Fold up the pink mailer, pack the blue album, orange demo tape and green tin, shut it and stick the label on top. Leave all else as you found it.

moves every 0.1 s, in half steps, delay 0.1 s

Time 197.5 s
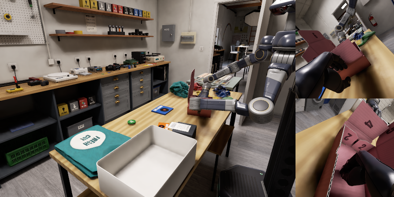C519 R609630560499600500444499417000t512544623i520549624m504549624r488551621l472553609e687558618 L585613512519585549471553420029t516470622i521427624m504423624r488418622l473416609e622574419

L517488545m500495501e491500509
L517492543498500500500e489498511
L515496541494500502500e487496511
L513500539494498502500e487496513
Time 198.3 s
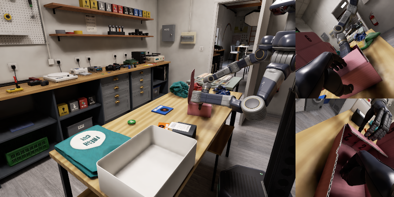C519 R609630560499600500444499417000t512544623i520549624m504549624r488551621l472553609e687558618 L592610529518587547470550419055t515488624i521418625m504418625r488418622l473416609e617574424

L507510520484500507500t501488499i500506500m500504500
L503512510480500507500t501478497i500512499m500507499
L503514508477500508500t502473494i499515498m500509498e465464509
L503514508477500508500t501481496i499510499m500507499r500506500l500505500e463462511
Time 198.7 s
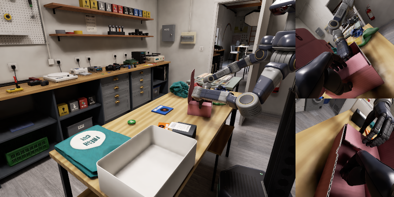C519 R609630560499600500444499417000t512544623i520549624m504549624r488551621l472553609e687558618 L594612534514592537468539414044t515480624i521422625m504419625r488419622l473418609e612570427

L505514510478500508500t500487498i500507499m500504500r500509500l500508500e467466514
L505516512480500505500t500493499i500502500e471470518
L505518512478500506500i500502500
L505524510480500505500t500492499
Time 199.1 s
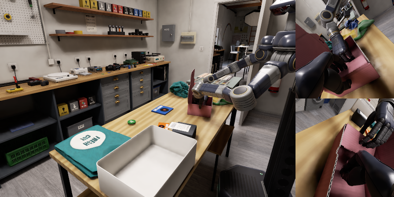C519 R609630560499600500444500417000t512544623i520548624m504549624r488551621l472553609e687558618 L593614533508598521467522408031t516475623i521430624m504427624r488427622l473426609e605562429

L504528504486500505500t500490498i500501500
L502534498492500503500t501484497i500505500m500504500r500504500l500504500
L500534496t501484496i500506499m500505499
L500532496t501485496i500507498m500505499r500504500l500504500
